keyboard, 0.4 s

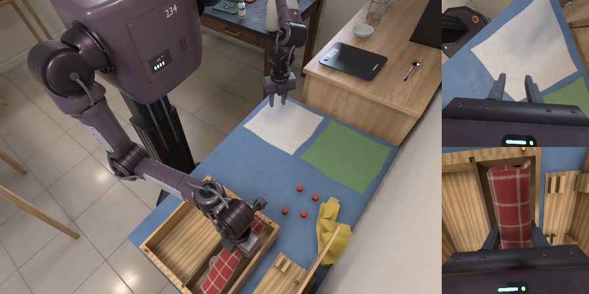R -28 774 219, 0 100 0, 76 0 -65, 49. L 143 769 764, 0 100 0, 99 1 16, 36. Base. Camera 901, -8 80 59, 99 10 0

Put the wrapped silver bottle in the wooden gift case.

R> a1 f5 s1 x9
